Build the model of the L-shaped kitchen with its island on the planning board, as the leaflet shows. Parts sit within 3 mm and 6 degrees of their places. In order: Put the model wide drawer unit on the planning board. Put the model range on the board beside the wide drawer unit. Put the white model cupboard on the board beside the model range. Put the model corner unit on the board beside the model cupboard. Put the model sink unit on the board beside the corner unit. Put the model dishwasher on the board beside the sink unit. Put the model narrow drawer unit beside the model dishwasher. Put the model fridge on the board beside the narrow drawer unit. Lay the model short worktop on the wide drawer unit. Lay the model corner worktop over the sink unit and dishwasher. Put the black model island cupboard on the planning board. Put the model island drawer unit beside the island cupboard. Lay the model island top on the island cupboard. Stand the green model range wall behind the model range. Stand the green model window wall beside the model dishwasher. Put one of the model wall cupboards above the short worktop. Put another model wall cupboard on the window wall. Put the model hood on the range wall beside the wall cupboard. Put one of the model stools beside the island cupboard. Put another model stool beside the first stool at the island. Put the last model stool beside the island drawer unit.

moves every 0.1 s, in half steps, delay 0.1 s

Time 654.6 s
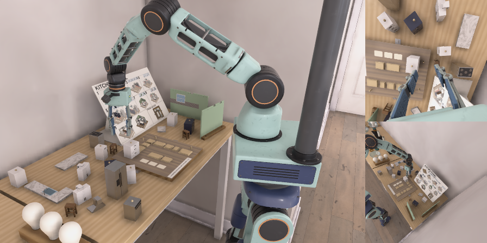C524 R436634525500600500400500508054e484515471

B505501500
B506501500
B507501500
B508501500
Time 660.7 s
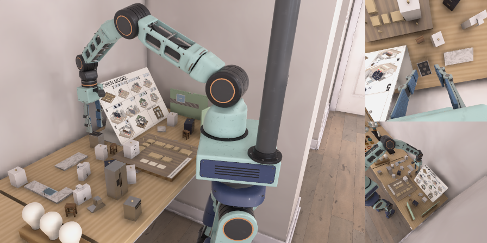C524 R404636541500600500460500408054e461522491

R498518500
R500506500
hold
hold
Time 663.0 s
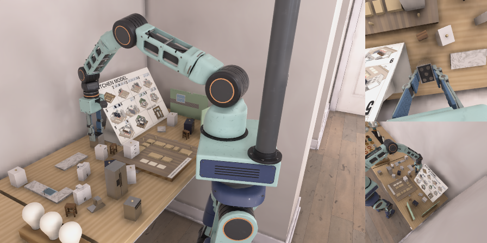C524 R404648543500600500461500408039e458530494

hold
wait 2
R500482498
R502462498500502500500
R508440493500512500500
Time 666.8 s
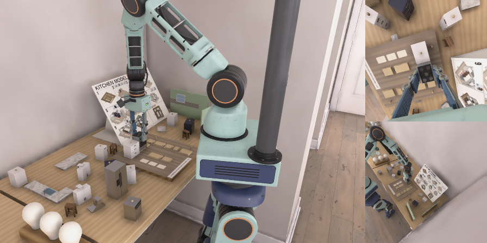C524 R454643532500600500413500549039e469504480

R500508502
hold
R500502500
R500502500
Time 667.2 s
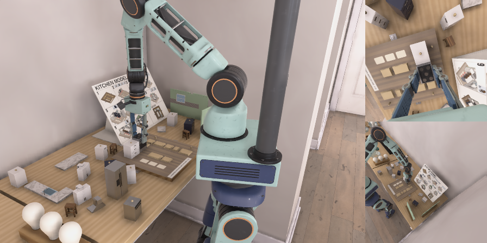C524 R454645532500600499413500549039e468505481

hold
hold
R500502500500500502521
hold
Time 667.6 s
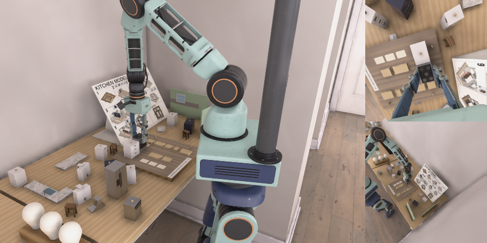C524 R454645532500600500413500549039e468505481

hold
hold
hold
hold
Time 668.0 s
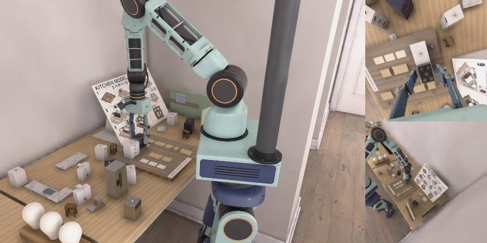C524 R454645532499600500413499549060e469505481

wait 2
R500484500
R500464500
R500442500
R498430500
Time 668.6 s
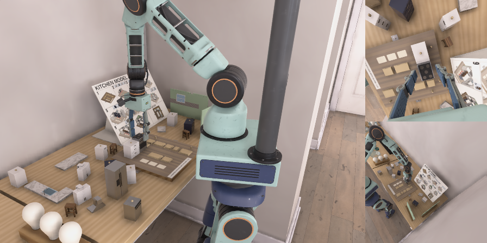C524 R454640532499600500413499549060e470503480

R486438495
R469452490500498498500
R441472478500494498500
R416486469500488498500
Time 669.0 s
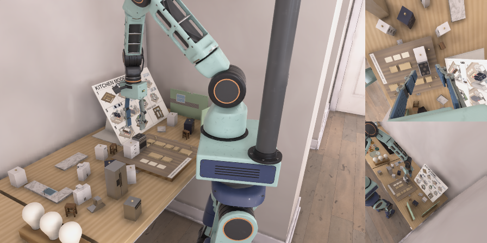C524 R449627530499600500412499548060e474496473

R398496462500484500500
R392504459500482500500
R400520462500482500500
R410538466500484500500
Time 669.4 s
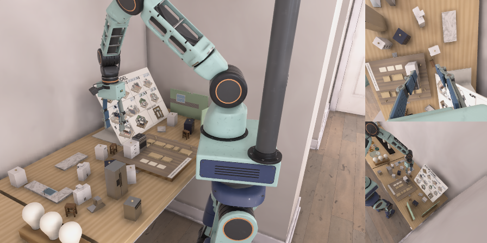C524 R428627522500600500407500537060e468501467

R435552476500488500500
R463558488500492502500
R486548495
R498534500
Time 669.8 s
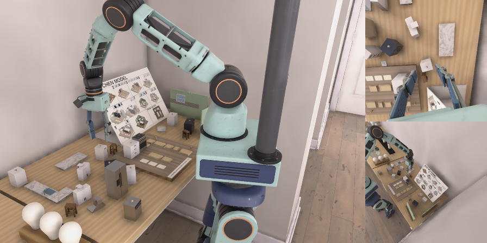C524 R416638518501600500405501530060e459512466

R500516500
R500506500
hold
hold
R502508500
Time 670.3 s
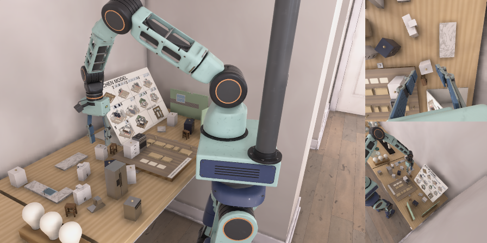C524 R415641518500600500405500530060e458514467

R502516500
R500528500
R500536500
R500532500
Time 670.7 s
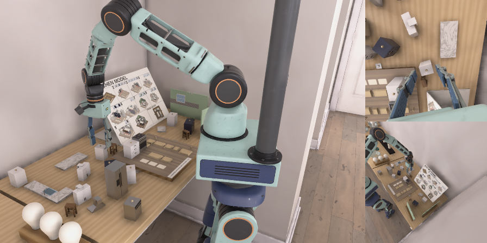C524 R416645518500600500405500530060e457516468

R500520502
R500512500
R500508500e496506498
Re496506496
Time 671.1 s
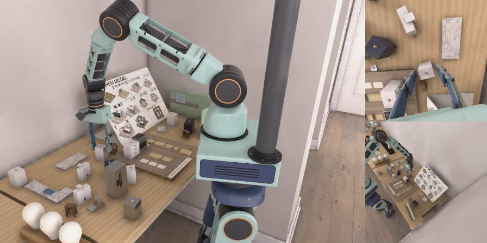C524 R416650518500600500405500530060e455519469

hold
R500500500
hold
R500500500500500500475
hold
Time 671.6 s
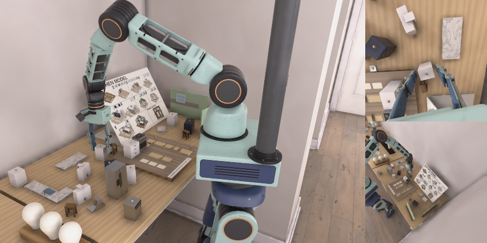C524 R416650518500600500405500530060e455520468

hold
hold
hold
hold
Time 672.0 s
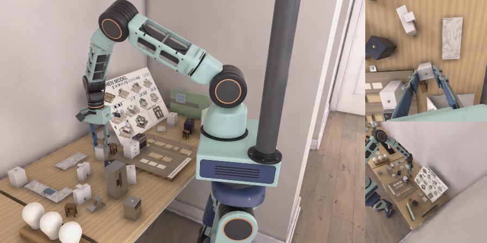C524 R416650518500600500405500530039e455520468

R500500500500500500494
hold
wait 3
R502484500
R504462502
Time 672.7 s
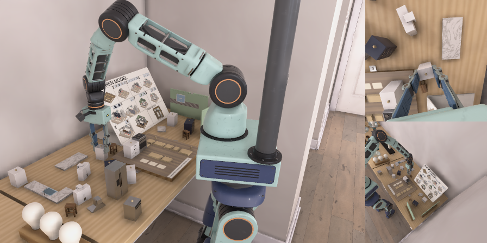C524 R416650518500600500405500530039e455520468

R511436509500504500500
R525420516500508500500
R546414527500510500500
R568420538498512500500
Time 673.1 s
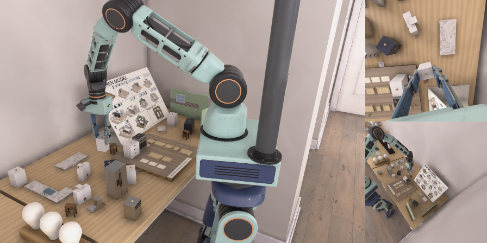C524 R418638520500600500405500533039e460511467

R585434549498512500500
R593452554500512498500
R597466556500512498500
R597474558500512498500
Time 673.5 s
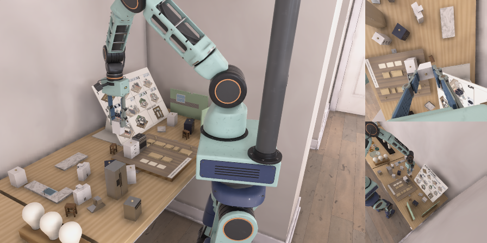C524 R436623529499600500409499541039e471499470

R593478556500512498500
R579484547500508498500
R560502534500504498500
R537524520
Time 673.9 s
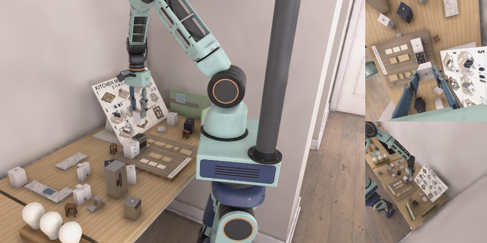C524 R456618541499600500412500548039e479494476

R517556511e476526525
R504582504e466540530
R500586500e470542532
R500576498e476538531
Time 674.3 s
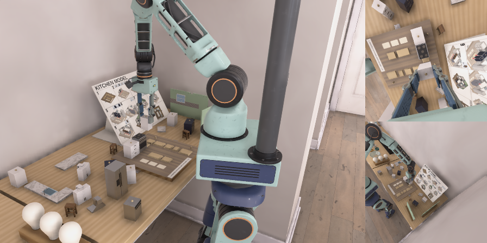C524 R461629544500600499413501549039e475499482

R500552500e485526523
R500536500
R498516500
hold
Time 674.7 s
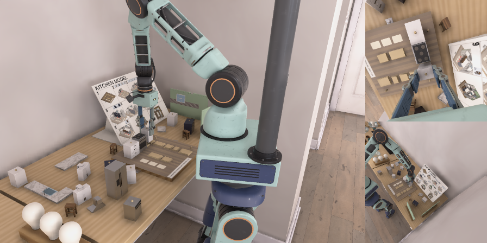C524 R461642544500600500413500549039e471506488

hold
hold
R496504494
R493506488
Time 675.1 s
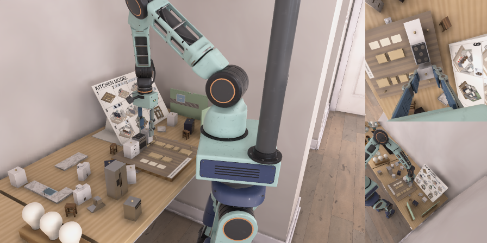C524 R461643544500600500413500549039e471506488

R493506488
R496506492
R498510498
R500514500
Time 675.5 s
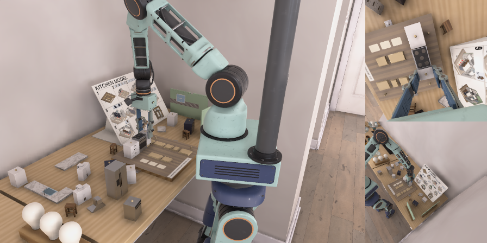C524 R459644541500600500413500549039e470506487

R500512500
R500508500
hold
R500504500
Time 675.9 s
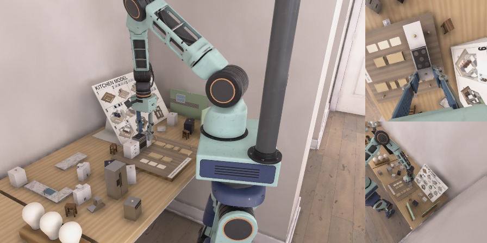C524 R459647541500600500413500549039e469508488

hold
hold
R500500500
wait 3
R500500500500500500521
hold
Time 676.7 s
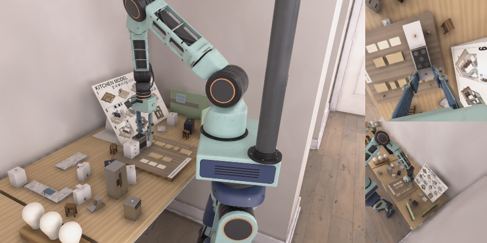C524 R459647541500600500413500549039e469508489

hold
hold
hold
hold
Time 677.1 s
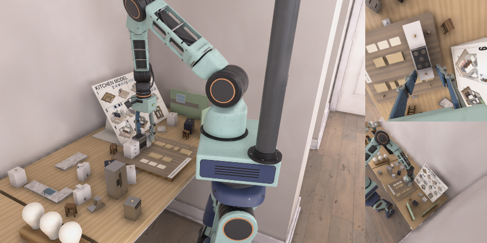C524 R459647541500600500413500549060e469508489

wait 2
R500480500
R500458500
R498430498
R490414493500498500500
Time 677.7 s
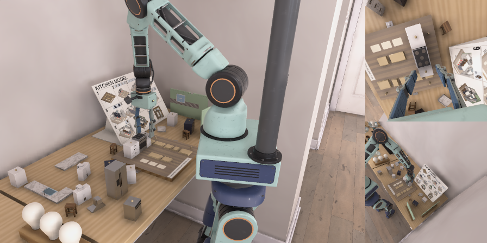C524 R459641541500600500413500549060e471505487

R463432476498484500500
R435460456498468500500
R421482449498448500500
R423492451498432500500
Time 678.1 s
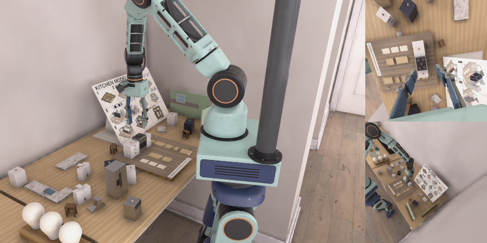C524 R449628535499600499406500533060e474498478

R432496458498424500500
R442498460498422500500
R446498463498420500500
R446500465498420500500
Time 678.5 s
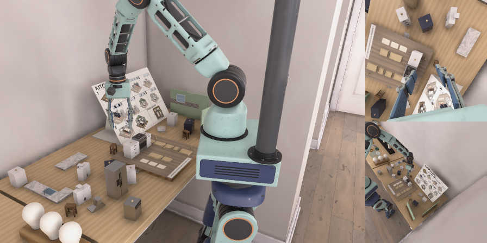C524 R435627526501600498403501476060e473498475

R446502465498420500500
R448502465496420500500
R450500467498422500500
R450500467498422500500
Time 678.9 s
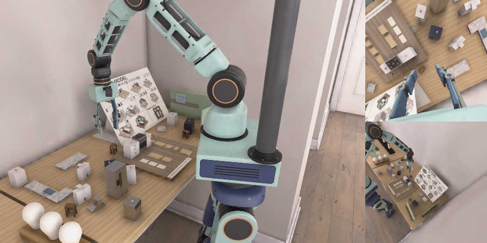C524 R424627518504600497434500425060e471500475

R448502465498422498500e482518495
R448504467500422498500e480520493
R446504465500420498500e482518495
R448502467500422500500e482518497
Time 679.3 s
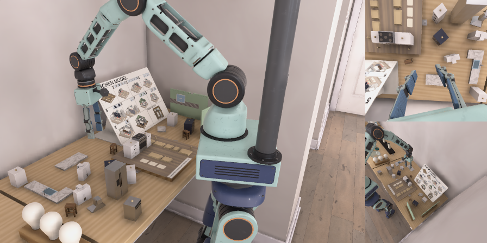C524 R412627511506600500488500401060e468504475

R450502467500422498500
R448502465500420498500
R446504465500420500500
R446504467502420500500
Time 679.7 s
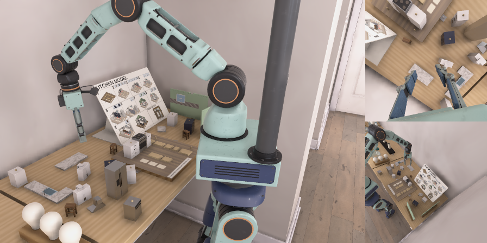C524 R401628503507600503547500412060e464508474

R448504467502420500500
R448504465502422500500
R450504467502422500500
R448504465502420500500
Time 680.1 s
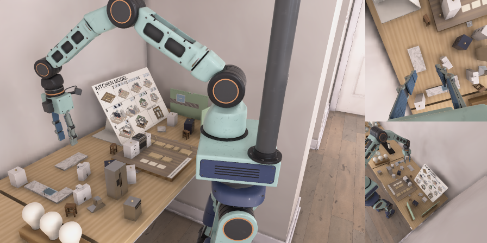C524 R391629497505600508585500447060e460513473

R446504465502420500500
R448506467502422502500
R448506467502422502500
R448506467504422502500
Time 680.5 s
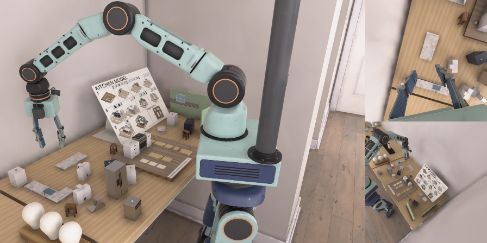C524 R378630489499599511599500512060e456519473

R444508465504420502500
R440510460502420502500
R436514458502428502500
R431516456500436504500
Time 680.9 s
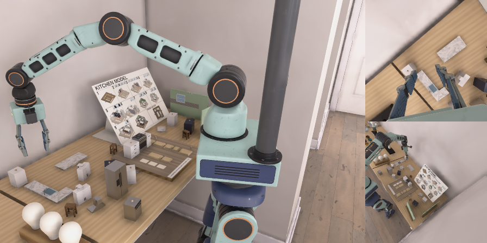C524 R367631482493599510580499560060e452526473

R433524456500454504500
R442530464500472502500
R463532476502486502500
R485530491
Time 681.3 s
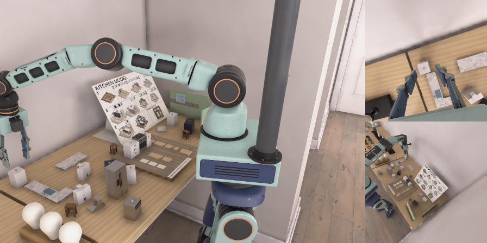C524 R352637472489599507552500585060e446544469

R496516498500500502500
hold
R498500500
hold
hold
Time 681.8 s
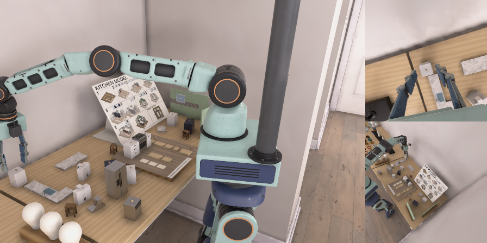C524 R351640471488599507551500586060e445549467

R502510498500498500500
R502520498500496500500
R502532498
R500536500
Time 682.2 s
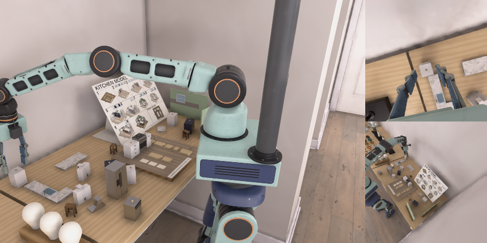C524 R352642471488599507550500587060e445550467

R500532500
R500522500
R500514500
R500508500
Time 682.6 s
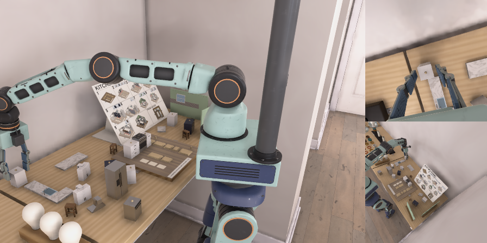C524 R352649471488599507550500587060e444554467

R500506500
R500502500
hold
hold
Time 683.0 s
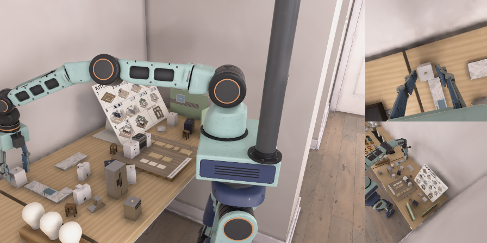C524 R352650471488599507550500587060e444555467

R500500500500500500475
hold
hold
hold
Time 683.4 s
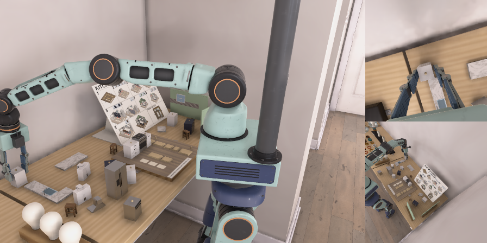C524 R352650471488599507550500587043e444555467

hold
hold
R500500500500500500494
hold
hold
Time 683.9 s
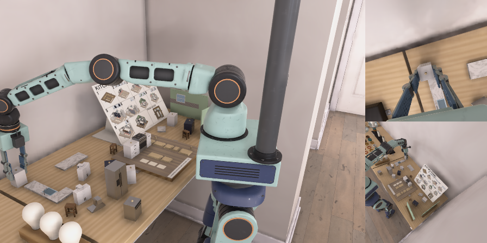C524 R352650471488599507550500587039e444555467

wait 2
R502482500
R504462502500502500500
R509436509500510500500
R519422515498520500500
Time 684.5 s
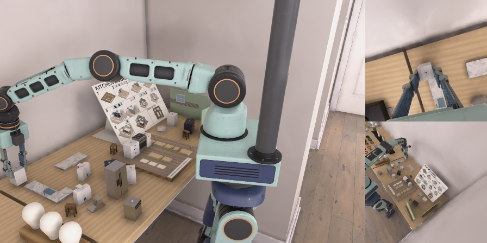C524 R352647471488599507550500586039e445552468

R538416528498530500500
R557418544500540498500
R577438557500544498500
R588462564498546498500
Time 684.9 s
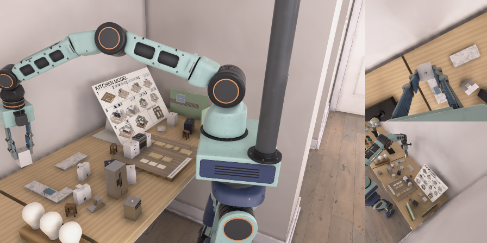C524 R360629477489599509568501573039e450531472

R594482570498546498500
R594494572500544498500
R588500566500540496500
R584502563500536496500
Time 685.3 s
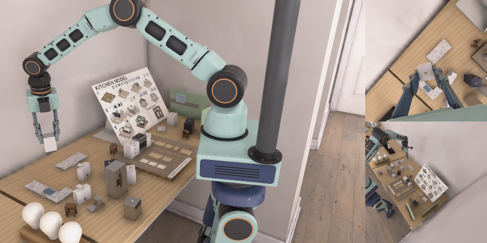C524 R380624492492599512589502546039e462512478

R571502554500524498500
R561504546500514498500
R538510528500506498500
R517516513
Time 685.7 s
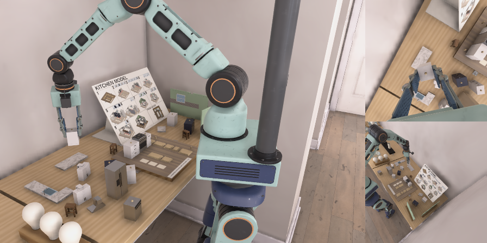C524 R396624504496599513596501528039e469504481

hold
R500504500500500500500
hold
R500500500
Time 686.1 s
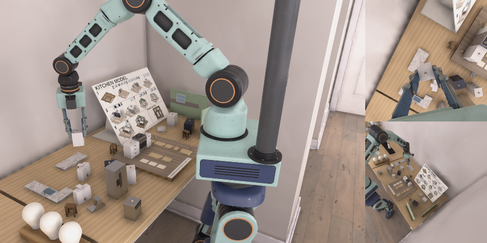C524 R398627506496599513596500527039e469504482

B499499500
B494495500
B484487500
B473479500
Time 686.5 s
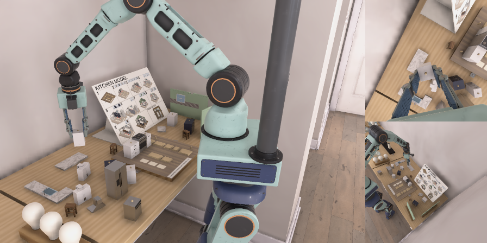C524 R400627507496599513596500527039e470504483

B468475500
B467474500
B471477500
B481485500
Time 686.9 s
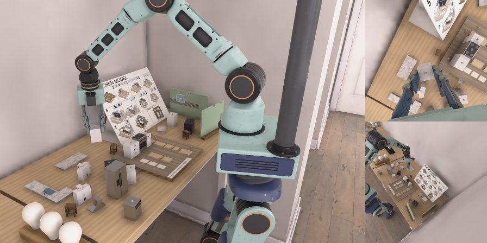C524 R415627516496599513596500527039e484504491

B492494500
hold
hold
hold
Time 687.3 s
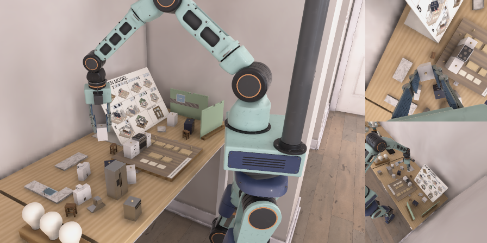C524 R419627518496599513596500527039e490504495

hold
hold
hold
R504482504500502500500
R513466509500504500500
